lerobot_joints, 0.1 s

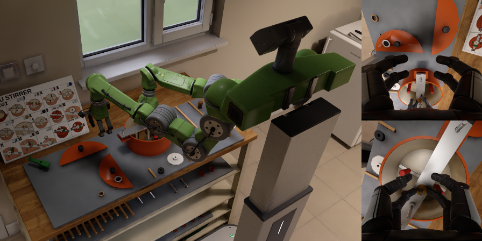R joints -36 62 8 25 152 118 147, 550 210 145, -15 14 -98, 86 51 -6, 38, tips 18 -27 147, 18 27 146, -18 17 147, -18 -19 147. L joints 27 23 70 14 129 136 -78, 556 446 202, 0 0 -100, 100 1 0, 51, tips 18 34 133, 18 -34 133, -18 -35 134, -18 34 133. Torso joints 744. Base. Camera -634 932 1367, 60 -47 -65, -57 -82 7
{"right_j1.pos": -36.4, "right_j2.pos": 61.9, "right_j3.pos": 7.9, "right_j4.pos": 24.5, "right_j5.pos": 151.6, "right_j6.pos": 118.2, "right_j7.pos": 147.3, "right_grip.pos": 30, "right_thumb_x.pos": 18.4, "right_thumb_y.pos": -27.1, "right_thumb_z.pos": 146.6, "right_index_x.pos": 18.4, "right_index_y.pos": 27.2, "right_index_z.pos": 146.4, "right_middle_x.pos": -18.4, "right_middle_y.pos": 17.4, "right_middle_z.pos": 146.9, "right_ring_x.pos": -18.4, "right_ring_y.pos": -19.4, "right_ring_z.pos": 147.4, "left_j1.pos": 27.5, "left_j2.pos": 22.6, "left_j3.pos": 70.5, "left_j4.pos": 14.1, "left_j5.pos": 128.8, "left_j6.pos": 136.1, "left_j7.pos": -78.2, "left_grip.pos": 41, "left_thumb_x.pos": 18.5, "left_thumb_y.pos": 33.8, "left_thumb_z.pos": 133.2, "left_index_x.pos": 18.4, "left_index_y.pos": -33.7, "left_index_z.pos": 133.1, "left_middle_x.pos": -18.4, "left_middle_y.pos": -34.5, "left_middle_z.pos": 133.6, "left_ring_x.pos": -18.4, "left_ring_y.pos": 33.8, "left_ring_z.pos": 133.1, "t1.pos": 743.9, "forward.pos": 0.0, "left.pos": 0.0, "turn_left.pos": 0.0}

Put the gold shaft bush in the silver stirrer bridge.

{"right_j1.pos": -36.3, "right_j2.pos": 62.2, "right_j3.pos": 7.4, "right_j4.pos": 24.3, "right_j5.pos": 151.9, "right_j6.pos": 117.9, "right_j7.pos": 147.4, "right_grip.pos": 30, "right_thumb_x.pos": 18.4, "right_thumb_y.pos": -27.1, "right_thumb_z.pos": 146.6, "right_index_x.pos": 18.4, "right_index_y.pos": 27.3, "right_index_z.pos": 146.4, "right_middle_x.pos": -18.4, "right_middle_y.pos": 11.4, "right_middle_z.pos": 145.9, "right_ring_x.pos": -18.4, "right_ring_y.pos": -6.4, "right_ring_z.pos": 142.4, "left_j1.pos": 27.5, "left_j2.pos": 22.7, "left_j3.pos": 70.4, "left_j4.pos": 14.1, "left_j5.pos": 128.8, "left_j6.pos": 136.1, "left_j7.pos": -78.2, "left_grip.pos": 41, "left_thumb_x.pos": 18.9, "left_thumb_y.pos": 34.0, "left_thumb_z.pos": 133.9, "left_index_x.pos": 18.4, "left_index_y.pos": -34.5, "left_index_z.pos": 133.4, "left_middle_x.pos": -18.4, "left_middle_y.pos": -35.2, "left_middle_z.pos": 133.6, "left_ring_x.pos": -18.4, "left_ring_y.pos": 33.8, "left_ring_z.pos": 133.1, "t1.pos": 743.7, "forward.pos": 0.0, "left.pos": -0.1, "turn_left.pos": 0.0}
